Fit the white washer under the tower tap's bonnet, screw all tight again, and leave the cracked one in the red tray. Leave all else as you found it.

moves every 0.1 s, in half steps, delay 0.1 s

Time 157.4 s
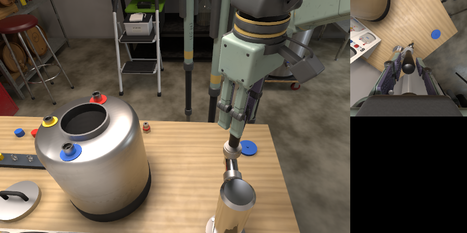C544 R528568318500600500569500572036e605531360

R500500500500388500500e499498502
R499500502500394500482
R500500500500428500500e499494502
R500498500500466500500
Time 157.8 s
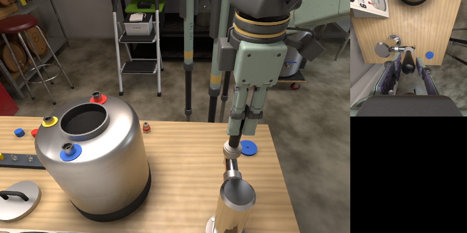C544 R528568318500600500496500600036e604530361

R500500500500504500500
R500502500500534500500
R500502500500568500500
R500502500500596500491
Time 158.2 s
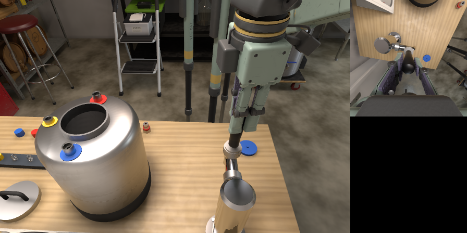C544 R528568318500600500493500600026e605530361

R500502500500610500500
R500502500500612500500
R500502500500612500500
R500502500500610500500e495532484
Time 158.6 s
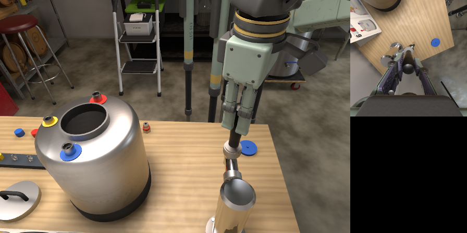C544 R528568318500600500563500577025e604535358

R500502500500612500500
R500502500501610498500
R500502500501610498500e498508496
R500502500500612500500e500498500
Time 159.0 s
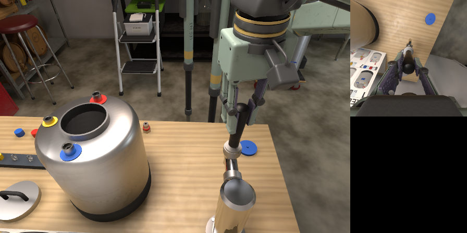C544 R528568318500600500600500507025e603541356

R500502500500610500500
R500502500500610500500e497494500
R500502500501610498500
R500502500500612500500
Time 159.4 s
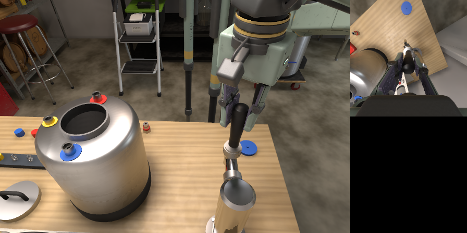C544 R528568318500600500573500432025e604540356

R500502500500610500500e502498501
R500502500500612500500
R502502501500612500500
R502502501500612500500e502496501
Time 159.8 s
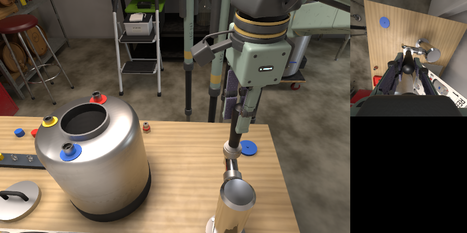C544 R528568318500600500500500400025e603541355

R500502500500608500500
R500502500500610500500
R500502500500612500500e500494503
R502502501500610500500
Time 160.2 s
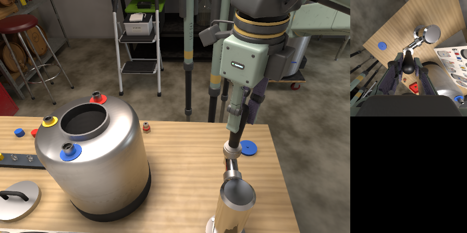C544 R528568318500600500426500432025e603542355

R502502501498612499500e498498499
R500502500500610500500e500492503
R500502500500610500500
R500502500498610499500
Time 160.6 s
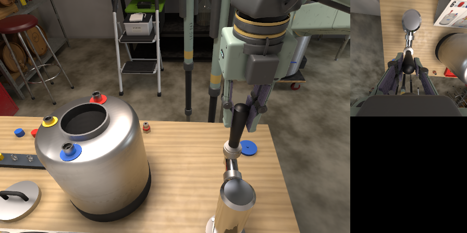C544 R528568318499600500400499509025e604540356

R501502498500610500500
R501500498500602500500
R500500500498564499500
hold
